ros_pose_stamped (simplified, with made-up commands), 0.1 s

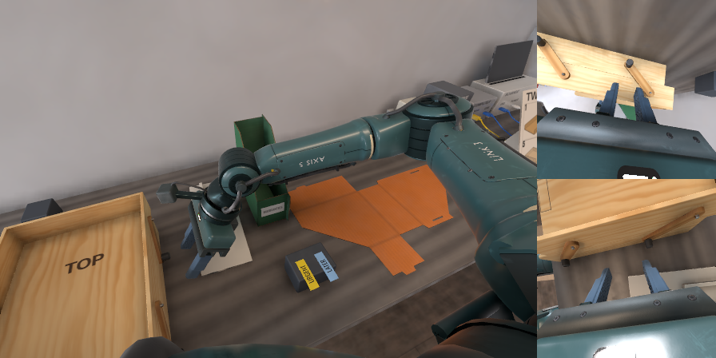R 397 2 73, 2 53 -85, 100 -1 1, 55. L 452 375 105, 0 -77 -64, 100 0 -1, 28. Base. Head -23 42. Camera 106 -33 498, 68 -30 -67, -40 -92 0
right_pose: {position: {x: 0.3967, y: 0.0022, z: 0.0730}, orientation: {x: -0.683, y: -0.677, z: -0.200, w: 0.190}}
right_gripper: {position: 0.0545}
left_pose: {position: {x: 0.4518, y: 0.3751, z: 0.1049}, orientation: {x: 0.640, y: 0.642, z: -0.301, w: 0.297}}
left_gripper: {position: 0.0281}
base: {forward: 0.0000, left: 0.0000, turn_left: 0.000}
head: {pan: -0.409, tilt: 0.731}

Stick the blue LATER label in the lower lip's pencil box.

right_pose: {position: {x: 0.3962, y: 0.0024, z: 0.0730}, orientation: {x: -0.682, y: -0.677, z: -0.199, w: 0.191}}
left_pose: {position: {x: 0.4514, y: 0.3532, z: 0.1572}, orientation: {x: 0.640, y: 0.641, z: -0.303, w: 0.297}}
base: {forward: -0.0002, left: 0.0001, turn_left: 0.000}
